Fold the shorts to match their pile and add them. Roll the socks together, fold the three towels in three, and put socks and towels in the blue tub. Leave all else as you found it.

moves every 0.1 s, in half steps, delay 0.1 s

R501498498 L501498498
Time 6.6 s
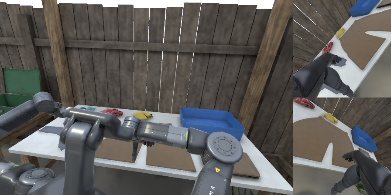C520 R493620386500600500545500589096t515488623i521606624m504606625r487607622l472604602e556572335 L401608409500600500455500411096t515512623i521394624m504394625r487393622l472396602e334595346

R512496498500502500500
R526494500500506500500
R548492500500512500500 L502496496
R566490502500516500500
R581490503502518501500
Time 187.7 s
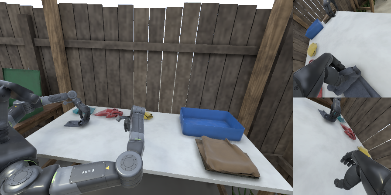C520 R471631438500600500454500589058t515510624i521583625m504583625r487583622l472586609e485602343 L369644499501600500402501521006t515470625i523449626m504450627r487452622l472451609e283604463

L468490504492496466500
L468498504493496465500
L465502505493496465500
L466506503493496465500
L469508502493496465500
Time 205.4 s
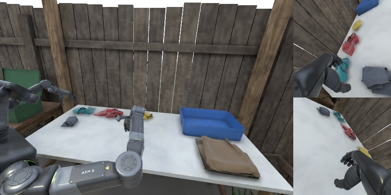C520 R471631438500600500454500589058t515510624i521583625m504583625r487583622l472586609e485603343 L328619522511599508421513440073t515497624i521409625m504409626r488408621l472407608e258604449

L501496498
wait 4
L503498497
hold
hold
hold
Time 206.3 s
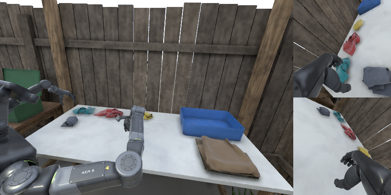C520 R471631438500600500454500589058t515510624i521583625m504583625r487583622l472586609e485603343 L328619522511599508421514440073t515497624i521409625m504409626r488408621l472407608e258604449

L500500500503494499500t500498500i500503500m500503500r500504500l500503501
L501504503505488498500t500492500i500509500m500508500r500509500l500508501
L501512507508480497500t500499500i500501500m500500499r500506500l500505501
L504516512509474495500t500494500i500503500m500501500r500505500l500504500
L503520514509470495500t500499500i500502500m500502500
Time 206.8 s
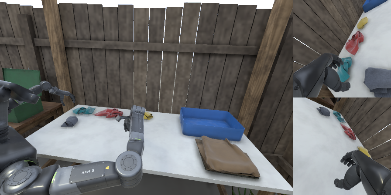C520 R471631438500600500454500589058t515510624i521583625m504583625r487583622l472586609e485603343 L328621524512598514430518431065t515493625i521413625m504412625r488416621l472414609e256605448

L505524515510468496500t500496500i500505500m500505500r500505500l500504500
L505524515510466496500t500496500i500505500m500505500
L505526515511466494500t500496500i500504500m500505500
L504528517511466494500t501500500i500501500m500501500
L504528517511468494500t501494500i500504500m500502500
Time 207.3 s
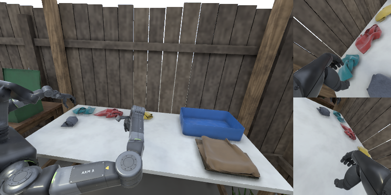C520 R471631438500600500454500589058t515510624i521583625m504583625r487583622l472586609e485603343 L329628529511596526454527416053t515488625i521420625m504419625r488420621l472418609e254607446

L505528515510468496500t500498500i500501500m500502500e510502508
L505530515510466496500t500495500i500503500m500502500e514502512
L504530517511466494500t499501500i500499500
L506532518511466494500t500501500
L506532518510466496500
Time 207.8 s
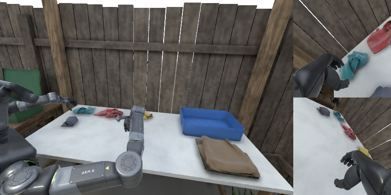C520 R471632438500600500454500589058t515510624i521583625m504583625r487583622l472586609e485603343 L330635534507593536478536409048t515484625i521422625m504420625r488420621l472418609e256608448

L505532515510470496500
L504534517508478497500
L503534519
L503534519
L502534516
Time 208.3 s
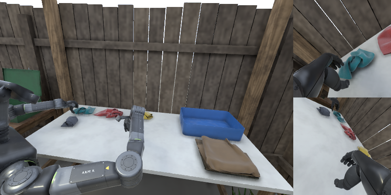C520 R471631438500600500454500589058t515510624i521583625m504583625r487583622l472586609e485603343 L331645540502591542496542409050t515486625i521421625m504420625r488420621l472418609e262612453

L502528512
L501520507
L500508504
hold
L499498497
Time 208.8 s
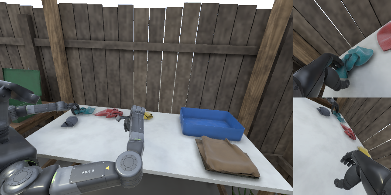C520 R471631438500600500454500589058t515510624i521583625m504583625r487583622l472586609e485603343 L331650542502591542496542409050t515486625i521421625m504420625r488420621l472418609e264613454

hold
hold
hold
L498484499498504499500t500499500i500501500r500504500l500505500
L496468498496508500500t500494500i500503500m500502500r500506500l500506500
L494450500490514502500t500498500i500502500r500501500l500501500
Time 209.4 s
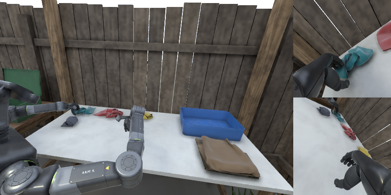C520 R471632438500600500454500589058t515510624i521583625m504583625r487583622l472586609e485603343 L331649542503591541494541409049t515485625i521421625m504421625r488422621l472421609e263612453

L492442499486518503500t500496500i500503500r500503500l500503500
L489440500484522502500t500501500i500501500m500502500r500498500l501499500e496472498
L489444500484524502500r500499500
L486452503486526503500t500501500
L488464504485528505500l500499500
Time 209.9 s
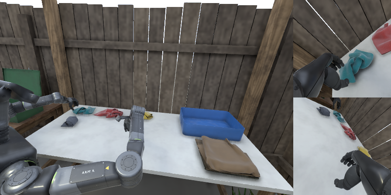C520 R471631438500600500454500589058t515510624i521583625m504583625r487583622l472586609e485603343 L329637542506595530479531407044t515482625i521424625m504423625r488424621l473422609e262608452

L486474507484528506500
L485478511484530506500
L483482515486530507500
L482486518486530507500
L484488522488528508500
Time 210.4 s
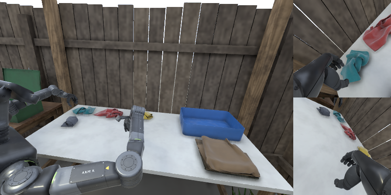C520 R471631438500600500454500589058t515510624i521583625m504583625r487583622l472586609e485603343 L325631544507599514453515413044t515483625i521424625m504424625r488423621l473421609e266605455

L484490522488526508500
L488492519491522507500
L490494513494516504500
L493498506497508503500
hold
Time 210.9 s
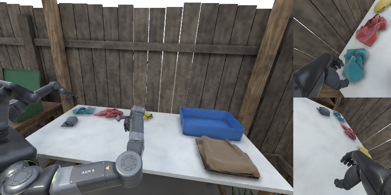C520 R471631438500600500454500589058t515510624i521583625m504583625r487583622l472586609e485603343 L322630549504600504438506422044t515483625i521424625m504424625r488423621l473421609e275603460

hold
hold
L501496498 B504500498
B514499492
B527498485
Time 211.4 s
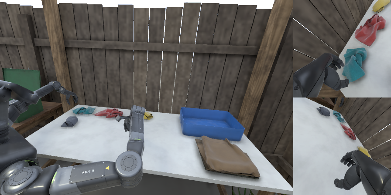C520 R471631438500600500454500589058t515510624i521583625m504583625r487583622l472586609e485603343 L322630549503600504437505423044t515483625i521424625m504424625r488423621l473421609e276602461

B540497478
B547496474
B548496473
B543496476
B533497481
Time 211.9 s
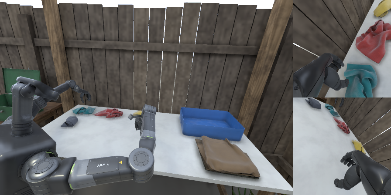C520 R493632445500600499462501592058t515510624i521583625m504583625r487583622l472586609e499603349 L354631569503600503430504429044t515483625i521424625m504424625r488423621l473421609e303602486

B519498489
hold
hold
hold
hold
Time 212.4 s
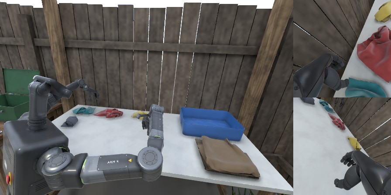C520 R499631445501600500464500593058t515510624i521583625m504583625r487583622l472586609e502602350 L363629573504600504428505430044t515483625i521424625m504424625r488423621l473421609e308602490

hold
hold
hold
hold
hold
